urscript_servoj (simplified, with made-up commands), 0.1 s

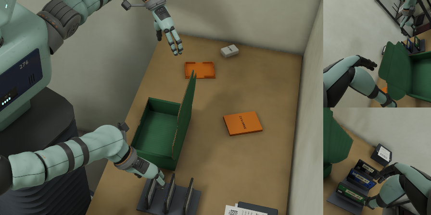R joints 104 36 -95 96 -134 61 -107, 534 43 134, -6 17 -98, 98 20 -2, 48, tips 13 8 105, 18 69 106, 3 69 105. L joints -14 81 54 132 119 -88 38, 363 368 303, 20 0 -98, -91 37 -18, 81, tips 13 10 103, 18 -89 104, 3 -90 105. Torso joints 239. Base. Camera 958 -496 1211, -38 54 -75, 81 58 0
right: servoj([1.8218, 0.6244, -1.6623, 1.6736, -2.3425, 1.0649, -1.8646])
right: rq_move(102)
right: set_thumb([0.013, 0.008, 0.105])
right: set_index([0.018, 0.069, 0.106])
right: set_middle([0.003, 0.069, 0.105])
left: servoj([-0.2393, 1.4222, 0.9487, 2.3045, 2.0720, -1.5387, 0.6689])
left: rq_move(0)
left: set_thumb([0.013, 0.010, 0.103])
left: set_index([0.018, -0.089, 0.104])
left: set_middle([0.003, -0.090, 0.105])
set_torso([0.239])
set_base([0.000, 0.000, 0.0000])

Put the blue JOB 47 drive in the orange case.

right: servoj([1.7162, 0.6495, -1.6074, 1.5157, -2.1779, 0.8377, -2.0763])
right: rq_move(137)
right: set_thumb([0.013, 0.013, 0.105])
right: set_index([0.018, 0.067, 0.106])
right: set_middle([0.003, 0.068, 0.105])
left: servoj([-0.1195, 1.4613, 0.9230, 2.2473, 2.2136, -1.4670, 0.4594])
set_base([0.000, 0.000, -0.0001])
